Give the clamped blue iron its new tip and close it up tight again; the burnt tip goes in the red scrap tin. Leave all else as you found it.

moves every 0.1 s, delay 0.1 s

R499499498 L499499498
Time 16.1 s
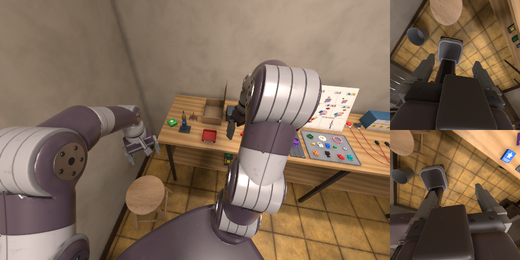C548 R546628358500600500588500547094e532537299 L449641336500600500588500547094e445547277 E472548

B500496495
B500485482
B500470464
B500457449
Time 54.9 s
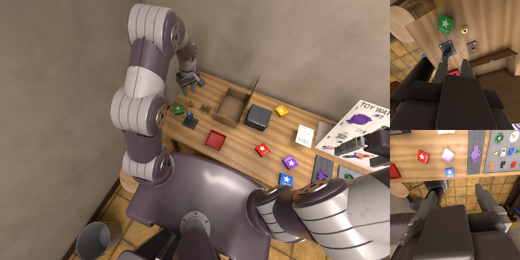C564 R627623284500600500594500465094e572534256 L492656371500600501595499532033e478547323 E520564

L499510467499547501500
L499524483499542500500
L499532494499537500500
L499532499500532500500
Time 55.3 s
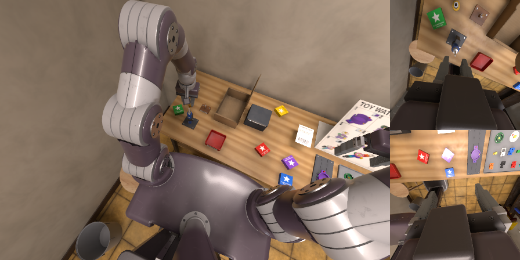C564 R627623284500600500594500465094e573534256 L491662360500600500595500468029e479549324 E520564

L499525499500525500500
L499517498500517500500
L500508498500509500500
L500502499
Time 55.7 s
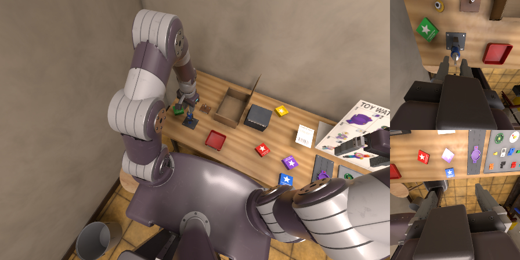C564 R627623284500600500594500465094e572534256 L491672360500600499579500439029e480554328 E520564

hold
hold
hold
L499499500500500500488
L499499500500500500470
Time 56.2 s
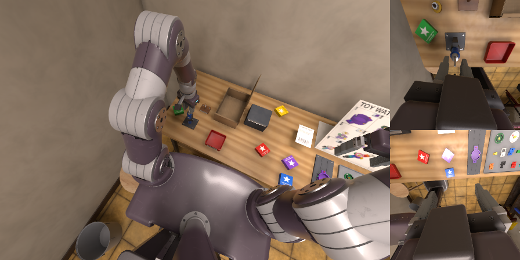C564 R627623284500600500594500465094e573534256 L491672360500600500579500438029e481554328 E520564

hold
hold
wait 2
L499499500
Le498503496
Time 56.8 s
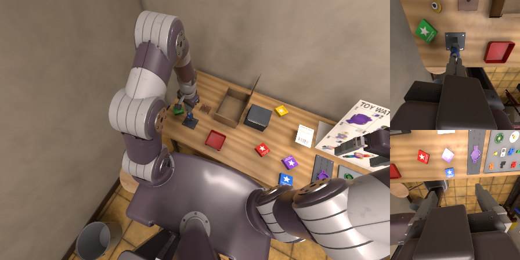C564 R627623284500600500594500465094e572534256 L491672360500600499579500438005e480554328 E520564

Re500500500 Le497505492
Re500499500 Le497506490
L499492500
L499482500
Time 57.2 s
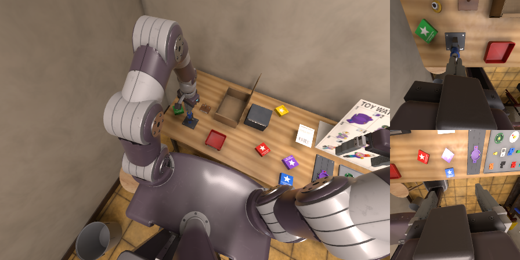C564 R627622284500600500594500465094e572533256 L491671360500600499579500438005e480555325 E520564

L501468499
L504454496501500499500
L499497496501500500500
hold
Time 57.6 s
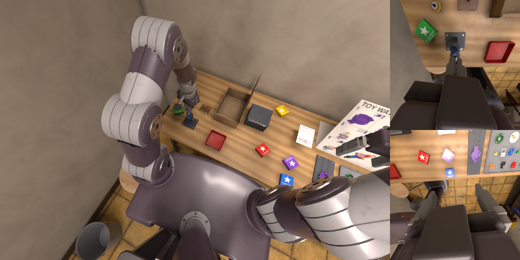C565 R626622283500600500594500465094e572532254 L491671359500600499579500438005e479554323 E520564

hold
hold
hold
L499498497
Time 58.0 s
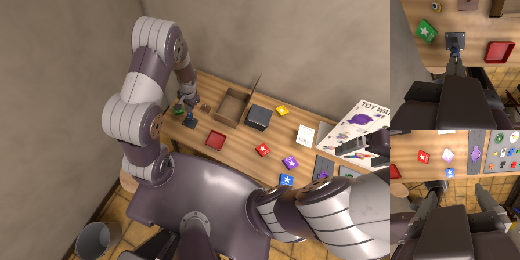C564 R626622284500600500594500465094e572532255 L491671359500600500578500438005e479554324 E520564

hold
L499499498
hold
hold
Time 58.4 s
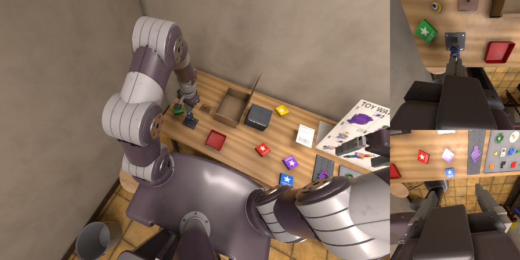C564 R627622284500600500594500465094e572533255 L491671360500600500579500438005e480555324 E520564

hold
L499499499
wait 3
L499499499500500500529
hold
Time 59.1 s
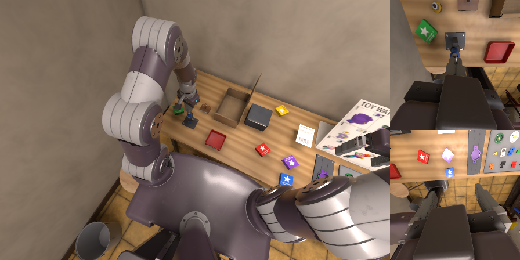C564 R627622284500600500594500465094e572533256 L491671360500600500579500438005e480555325 E520564

hold
hold
hold
hold
L499488498
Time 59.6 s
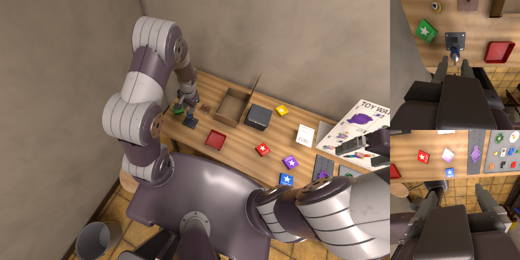C564 R627622284500600500594500465094e573533256 L491671360500600500579500438034e480555325 E520564

L500476499
L506465505500498500500
L514462513500496500500
L524471525500493500500
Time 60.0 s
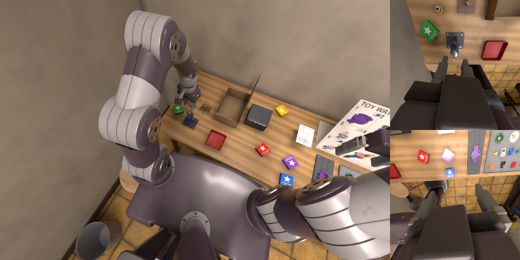C564 R627622284500600500594500465094e573533256 L494658362500600500580500440034e479549320 E520564

L532484535500491500500
L537494539500489499500
L536498537500489499500
L529507530500491499500
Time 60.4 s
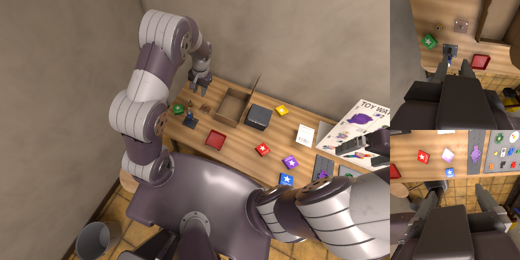C564 R627622284500600500594500465094e572533255 L508654377500600499588500452034e486554327 E520564

L520515521501494499500
L511524511
L504529504
L500532501
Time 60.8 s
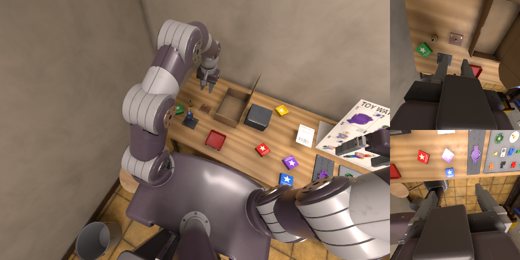C564 R627622284500600500594500465094e572533255 L514663383500600500590500457034e490563334 E520564

L499532500
L499531499
L499531499
L499530500
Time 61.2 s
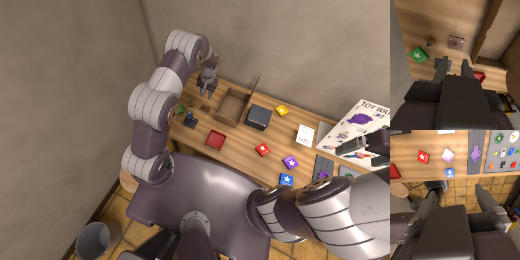C564 R627622284500600500594500465094e572533255 L514677383500600500590500457034e492571338 E520564

L499531499
L499531499
L499531499
L499530499
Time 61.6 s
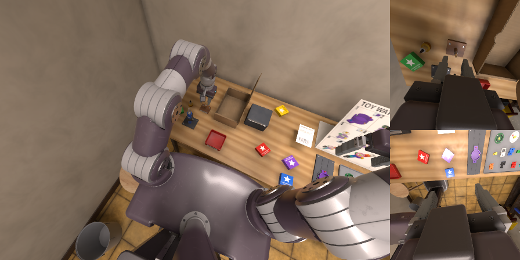C564 R627622284500600500594500465094e572533255 L514690383500600500590500457034e494580342 E520564

L499529499
L499523499
L499516500
L499508499
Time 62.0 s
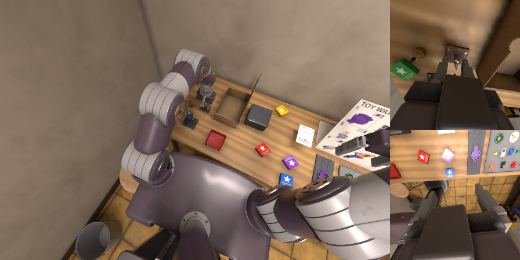C564 R627622284500600500594500465094e572533255 L514700383500600500590500457034e495587343 E520564

hold
hold
hold
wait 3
L502499503500500500484
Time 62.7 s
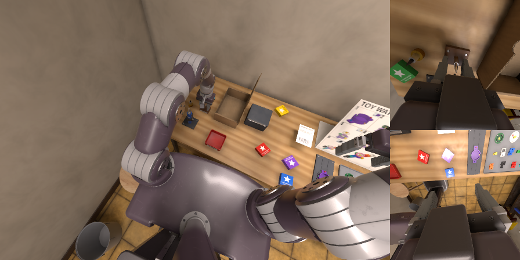C564 R627622284500600500594500465094e572533255 L514701383500600500590500457034e495589344 E520564

L503499505
L502499504
hold
hold
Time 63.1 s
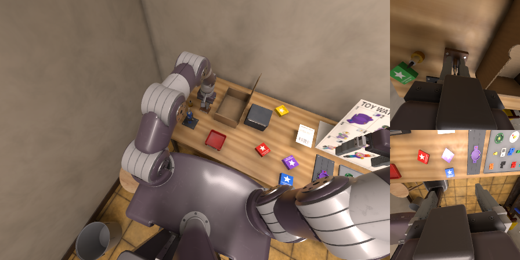C564 R627622284500600500594500465094e572533255 L515701385500600500590500457018e495590344 E520564

L499500499500500500482
hold
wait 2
L499498499
L499488499
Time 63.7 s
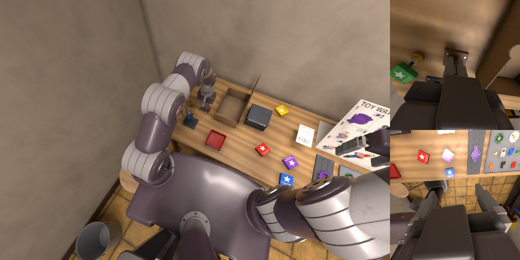C564 R627622284500600500594500465094e572533256 L515701385500600500590500457010e495590344 E520564

L499475499
L499459499
L499449498
L495444495
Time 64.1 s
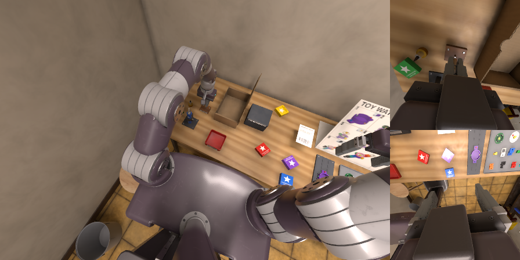C564 R627622284500600500594500465094e572533255 L515689384501600501590500457010e494578341 E520564

L490444490
L482449482
L475455474
L468465467
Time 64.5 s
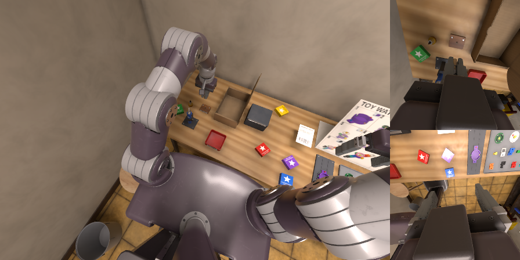C564 R627622284500600500594500465094e572533255 L510668379501600501590500457010e487560331 E520564

L464474463
L465482463
L469488467
L477499476
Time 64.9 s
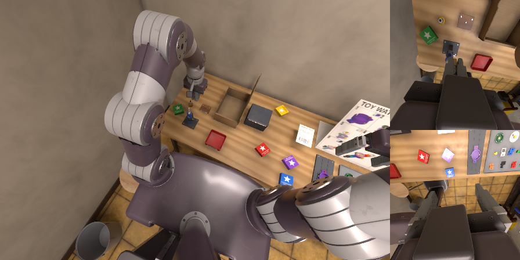C564 R627622284500600500594500465094e573533256 L497658365501600501590499457010e479548320 E520564

L485509485
L493514493
L497514497
L499508500
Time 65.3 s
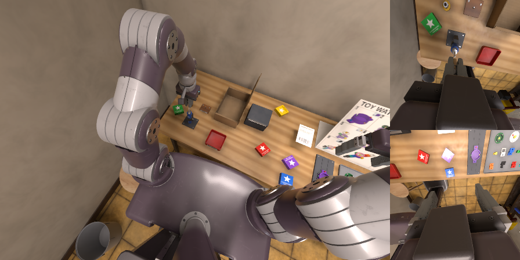C564 R627622284500600500594500465094e573533256 L492662360500600500590500457010e478549320 E520564

hold
hold
hold
hold
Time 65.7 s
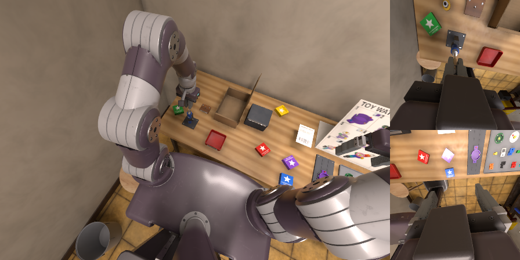C564 R627622284500600500594500465094e573533256 L492663360500600500590500457010e478550320 E520564

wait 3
L499500499
L500501499
L500503499
L499505500
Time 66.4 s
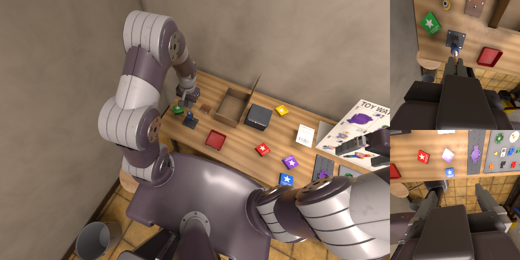C564 R627622284500600500594500465094e573533256 L492663360500600500590500457010e478550321 E520564

L499506500
L499506499
L499505499
L499505499
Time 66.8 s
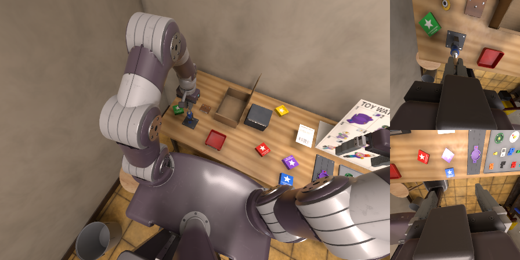C564 R627622284500600500594500465094e573533256 L492666360500600500590500457010e479552322 E520564

L499505499
L500505499
L500505499
L499505499
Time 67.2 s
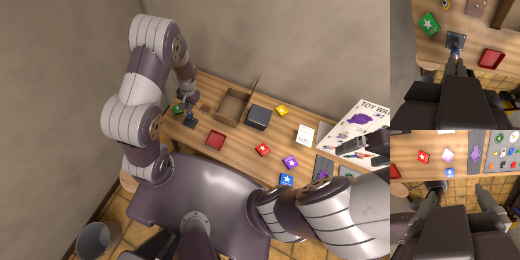C564 R627622284500600500594500465094e573533256 L492669360500600500590500457010e479553324 E520564

L499505499
L499505499
L499505499
L499504499
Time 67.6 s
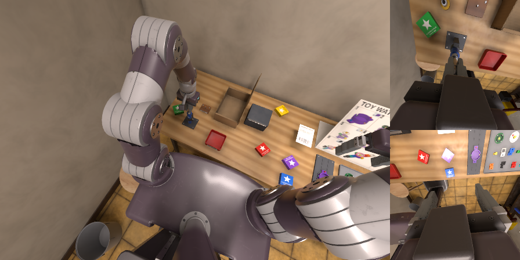C564 R627622284500600500594500465094e573533256 L492671360500600500590500457010e480555325 E520564

hold
L499499499
hold
hold
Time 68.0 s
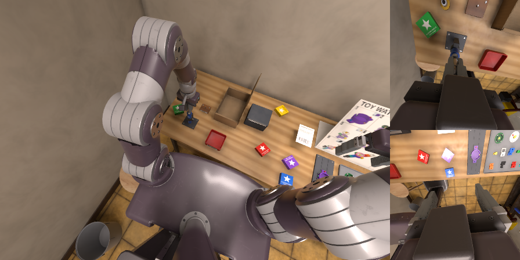C564 R627622284500600500594500465094e573533256 L492671360500600500590500457010e480555325 E520564

hold
hold
hold
L500499499500500500524
hold
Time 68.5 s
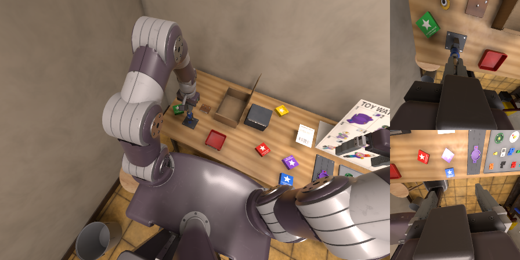C564 R627622284500600500594500465094e573533256 L492671360500600500590500457024e480555325 E520564

hold
L499500499
L499495499
L499484499
L499469500
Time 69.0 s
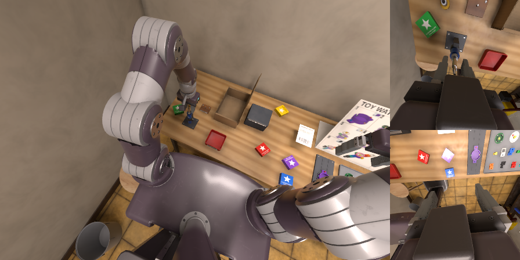C564 R627622284500600500594500465094e573533256 L492670360500600500590500457034e479553323 E520564

L499457503500499500500
L499459512500489500500
L500477527500468500500
L500497539499450500500
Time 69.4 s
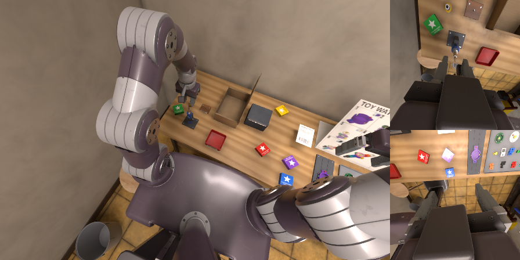C564 R627622284500600500594500465094e573533256 L492654364500600501595500468034e477547320 E520564

L500508546499443500500
L500514545500442500500
L499519539501442500500
L499525531501442500500
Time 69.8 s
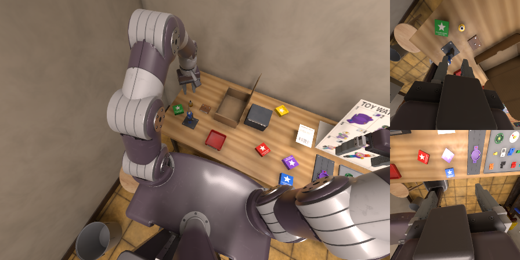C564 R627622284500600500594500465094e572533255 L492658381500600499589501545034e478557332 E520564

L499530524501442500500
L500536518502443500500
L500542511502443500500
L499544505501447500500
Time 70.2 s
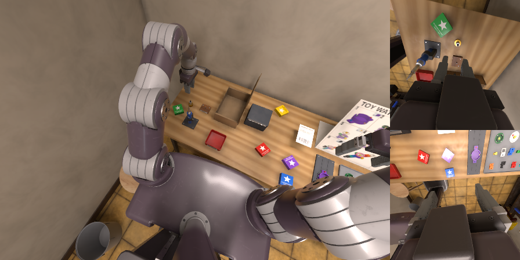C564 R627622284500600500594500465094e572533255 L492672391500600499527501596034e480570342 E520564

L499542501501456499500
L499536499501470499500
L500526499501485500500
L500515499
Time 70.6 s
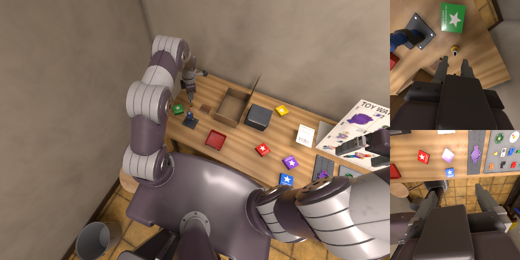C564 R627622284500600500594500465094e572533255 L492688392500600499473501596034e481580346 E520564

L500506499
hold
hold
hold
hold
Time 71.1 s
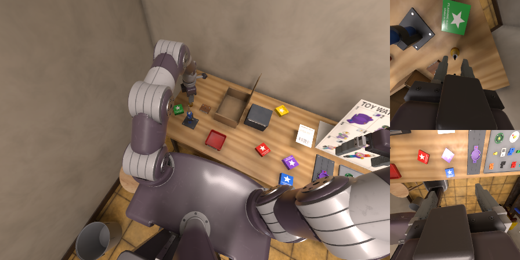C564 R627622284500600500594500465094e572533255 L492691392500600500471500596034e481581347 E520564

L499507499
L499515499
L500521499
L500522499
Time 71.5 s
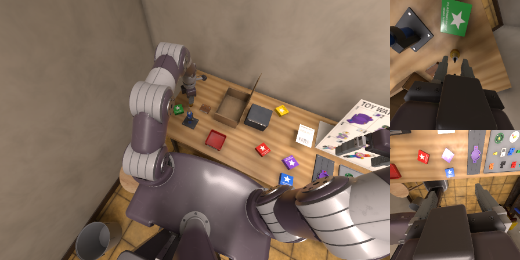C564 R627622284500600500594500465094e572533256 L492695392500600500471500596034e481584348 E520564

L500518499
L499512500
hold
L499501499
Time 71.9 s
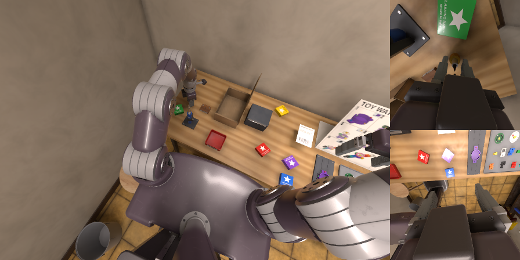C564 R627622284500600500594500465094e572533255 L492702392500600499471501596034e481590349 E520564

L500499499
L500499499500500500466
hold
hold
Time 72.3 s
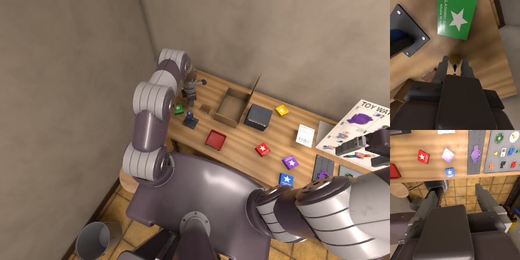C564 R627622284500600500594500465094e572533255 L492702392500600500471500596013e481590349 E520564

hold
hold
hold
L499493499
L499486499
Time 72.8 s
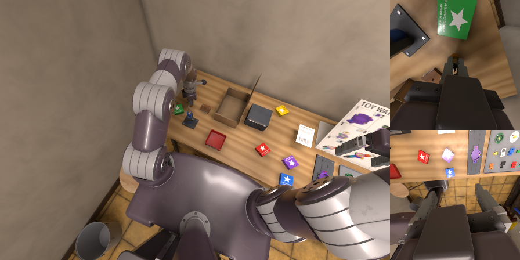C564 R627622284500600500594500465094e572533255 L492701391500600500471500596013e481590349 E520564

L500482499
L500482499
L500481500
L499478500
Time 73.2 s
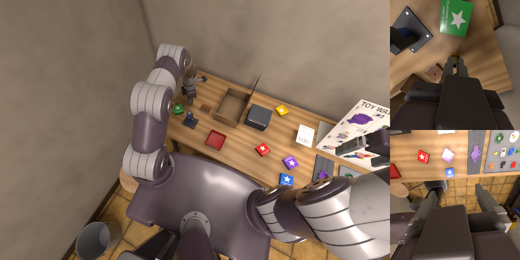C564 R627622284500600500594500465094e572533255 L492694392500600500471500596013e481584347 E520564

L499474500
L499472499
L500476498500500500500
L500483499
